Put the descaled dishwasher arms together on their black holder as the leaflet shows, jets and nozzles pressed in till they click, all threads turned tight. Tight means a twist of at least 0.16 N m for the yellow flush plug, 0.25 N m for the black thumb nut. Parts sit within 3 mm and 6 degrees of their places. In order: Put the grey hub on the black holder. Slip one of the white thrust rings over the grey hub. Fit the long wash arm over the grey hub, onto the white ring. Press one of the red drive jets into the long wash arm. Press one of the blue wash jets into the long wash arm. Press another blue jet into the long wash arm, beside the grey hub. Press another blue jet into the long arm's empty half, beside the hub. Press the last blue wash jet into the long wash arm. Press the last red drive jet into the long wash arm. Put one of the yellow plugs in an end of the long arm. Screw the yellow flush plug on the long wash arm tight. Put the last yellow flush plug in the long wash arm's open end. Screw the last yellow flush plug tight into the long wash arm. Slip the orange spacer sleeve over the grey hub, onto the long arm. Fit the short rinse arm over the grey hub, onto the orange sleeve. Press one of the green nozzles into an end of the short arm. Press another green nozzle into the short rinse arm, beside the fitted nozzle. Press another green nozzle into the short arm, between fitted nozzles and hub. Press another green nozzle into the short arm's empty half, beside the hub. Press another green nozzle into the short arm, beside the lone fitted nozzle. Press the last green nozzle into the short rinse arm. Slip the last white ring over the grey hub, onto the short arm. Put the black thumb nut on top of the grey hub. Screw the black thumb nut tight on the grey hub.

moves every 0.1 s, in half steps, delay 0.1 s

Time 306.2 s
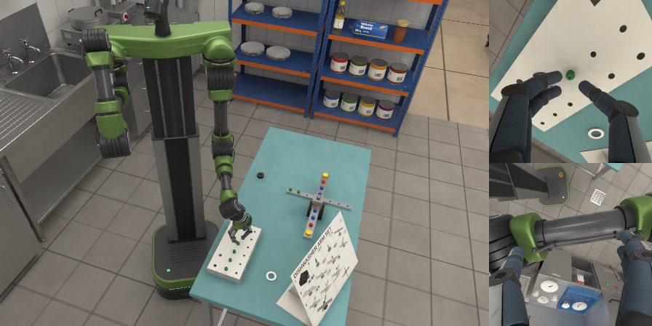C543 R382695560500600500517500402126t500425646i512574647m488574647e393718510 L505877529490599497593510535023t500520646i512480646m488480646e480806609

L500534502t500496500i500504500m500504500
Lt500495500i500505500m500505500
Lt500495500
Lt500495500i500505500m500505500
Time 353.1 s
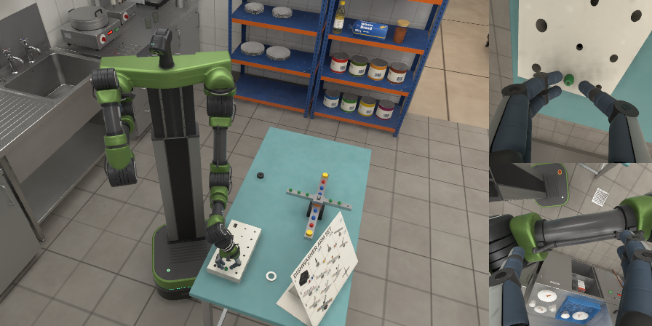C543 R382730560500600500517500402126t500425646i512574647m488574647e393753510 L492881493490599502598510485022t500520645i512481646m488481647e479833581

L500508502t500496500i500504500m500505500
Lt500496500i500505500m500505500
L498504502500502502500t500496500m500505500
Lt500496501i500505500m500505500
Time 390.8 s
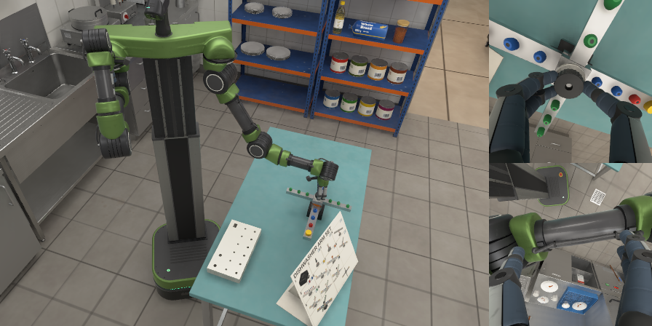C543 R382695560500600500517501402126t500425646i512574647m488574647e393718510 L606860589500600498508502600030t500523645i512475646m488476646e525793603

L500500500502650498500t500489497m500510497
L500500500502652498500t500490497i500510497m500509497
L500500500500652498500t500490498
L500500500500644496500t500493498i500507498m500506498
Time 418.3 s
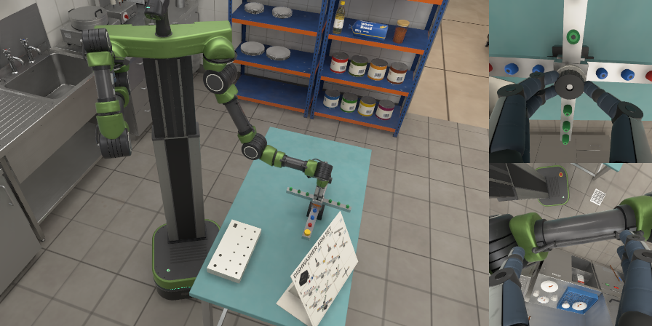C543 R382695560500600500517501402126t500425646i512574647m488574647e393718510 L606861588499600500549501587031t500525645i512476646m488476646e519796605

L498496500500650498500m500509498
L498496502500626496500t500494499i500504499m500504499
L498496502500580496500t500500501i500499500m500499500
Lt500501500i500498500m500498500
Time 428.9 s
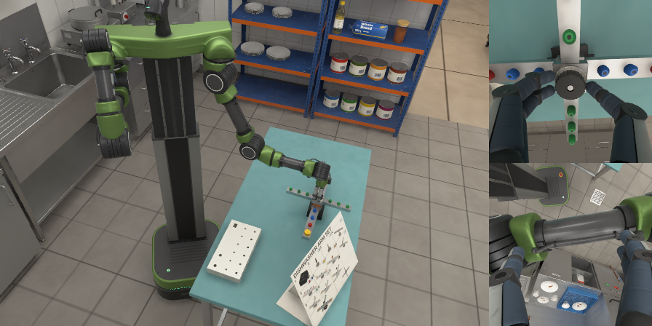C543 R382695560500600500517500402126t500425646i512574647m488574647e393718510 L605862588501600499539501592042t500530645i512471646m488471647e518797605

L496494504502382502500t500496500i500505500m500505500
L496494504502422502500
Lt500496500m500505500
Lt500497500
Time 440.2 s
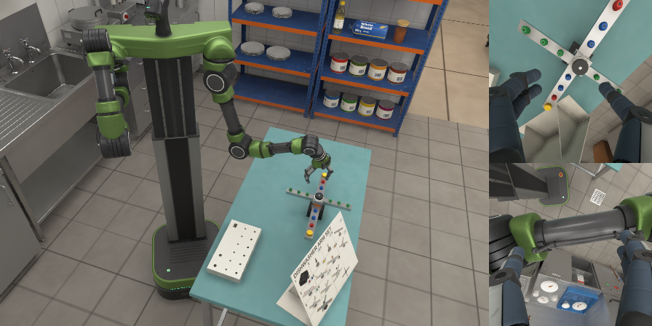C543 R382695560500600500517501402126t500425646i512574647m488574647e393718510 L599833590500600500599500516080t500549646i512452646m488452646e503803613

done
